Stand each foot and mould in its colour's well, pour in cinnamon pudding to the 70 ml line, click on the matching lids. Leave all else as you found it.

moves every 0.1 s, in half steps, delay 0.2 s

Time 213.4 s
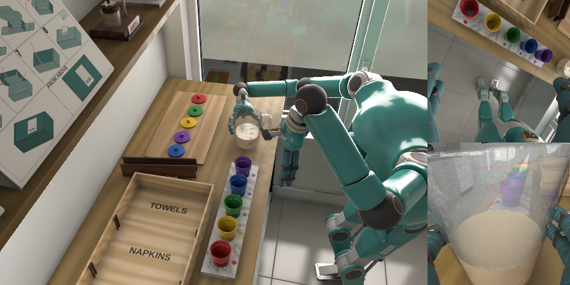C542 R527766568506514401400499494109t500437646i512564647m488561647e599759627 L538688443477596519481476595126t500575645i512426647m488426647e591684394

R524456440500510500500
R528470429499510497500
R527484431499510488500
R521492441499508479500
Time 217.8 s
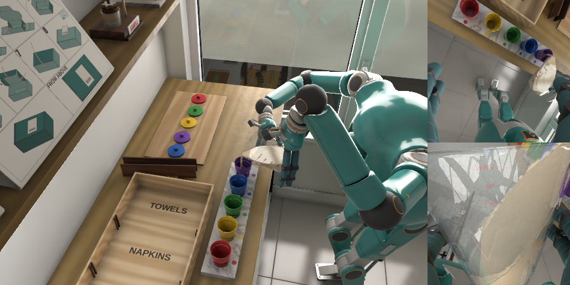C542 R546758521502514401448584511109t500438646i512565647m488561647e600753630 L538688443477596519481476595126t500575645i512426647m488426647e591684394

R500498500
hold
hold
hold
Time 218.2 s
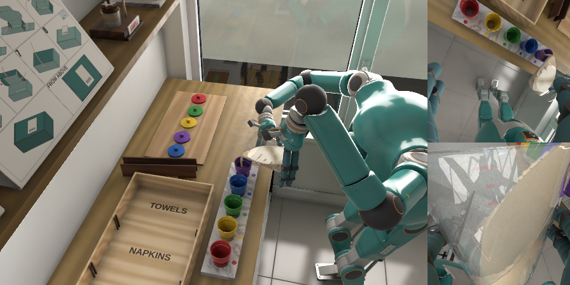C542 R546758521502515401448585512109t500437646i512565647m488561647e600753630 L538689443478596519481476595126t500575645i512426647m488426647e591684394

hold
R502498501
hold
hold
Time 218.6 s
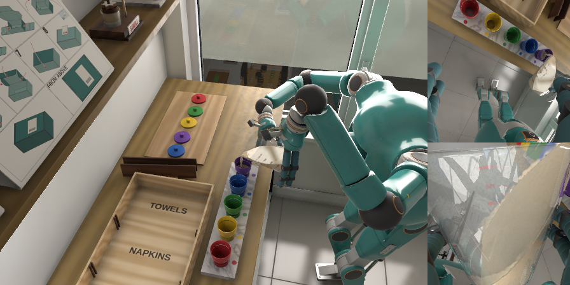C542 R546758521502515401448585512109t500437646i512565647m488561647e600753630 L538689443478596519481476595126t500575645i512426647m488426647e591684394

hold
hold
hold
hold
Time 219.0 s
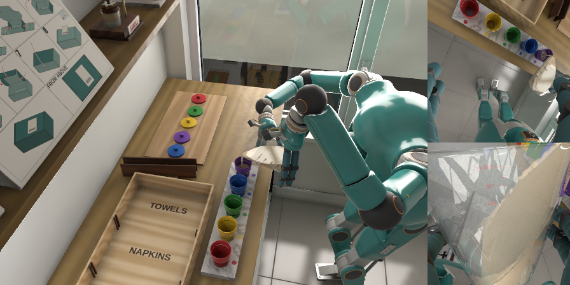C542 R546758521502515401448585512109t500437646i512565647m488561647e600753630 L538689443478596519481476595126t500575645i512426647m488426647e591684394

hold
hold
R500496500
R500496500499500497500
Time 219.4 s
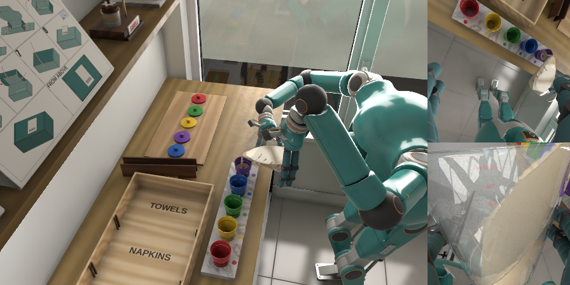C542 R546758521502515401448585512109t500437646i512565647m488561647e600753630 L538689443478596519481476595126t500575645i512426647m488426647e591684394

R500496500
hold
hold
hold
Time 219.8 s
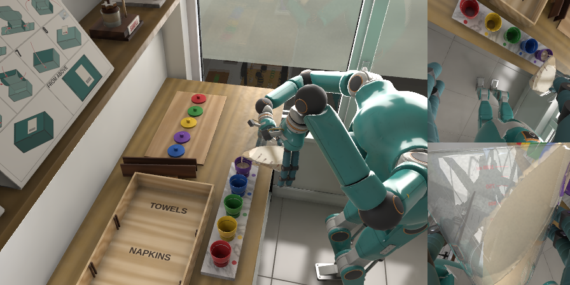C542 R546757521502514401449585511109t500437646i512565647m488561647e600753630 L538689443478596519481476595126t500575645i512426647m488426647e591684394

hold
hold
hold
hold
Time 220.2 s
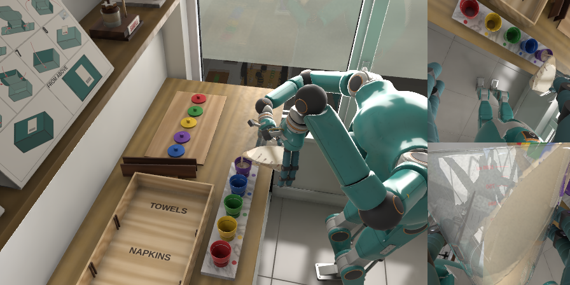C542 R546757521502514401449585511109t500437646i512565647m488561647e600753630 L538689443478596519481476595126t500575645i512426647m488426647e591684394

hold
hold
hold
hold
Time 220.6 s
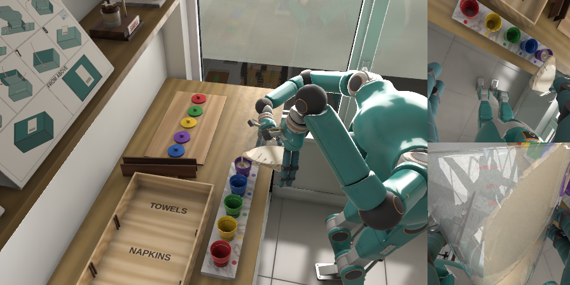C542 R546757521502514401449585511109t500437646i512565647m488561647e600753630 L538689443478596519481476595126t500575645i512426647m488426647e591684394

hold
hold
hold
hold
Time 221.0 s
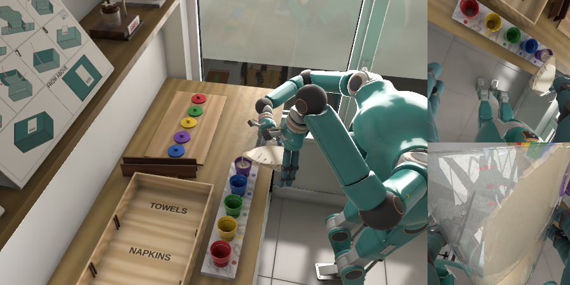C542 R546757521502514401449585511109t500437646i512565647m488561647e600753630 L538689443478596519481476595126t500575645i512426647m488426647e591684394

hold
hold
hold
hold
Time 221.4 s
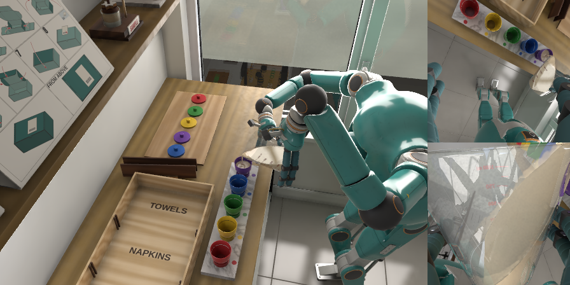C542 R546757521502514401449585511109t500437646i512565647m488561647e600753630 L538689443478596519481476595126t500575645i512426647m488426647e591684394

hold
hold
R502500501501500503500
R502502501499500506500
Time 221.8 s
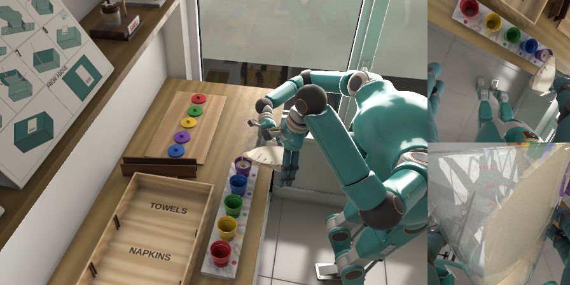C542 R546757521502514401449585511109t500437646i512565647m488561647e600753630 L538689443478596519481476595126t500575645i512426647m488426647e591684394

R496502500500500509500
R491500500502500510500
R491496500500500509500
R493494501499500506500
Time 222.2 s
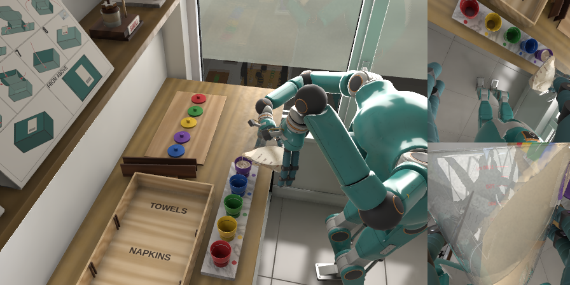C542 R545758521501515401443581512109t500437646i512565647m488561647e600754630 L538689443478596519481476595126t500575645i512426647m488426647e591684394

hold
R498496499
R500498500500500500500
R500498500
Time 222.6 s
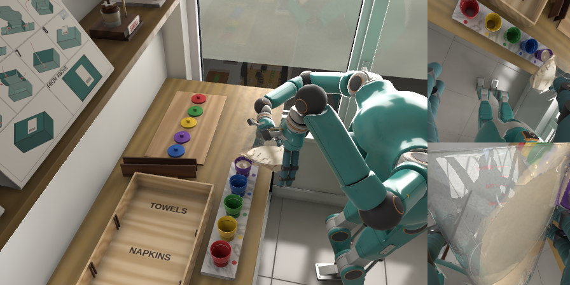C542 R544757521501515401441580512109t500437646i512565647m488561647e599754630 L538689443478596519481476595126t500575645i512426647m488426647e591684394

hold
hold
hold
hold
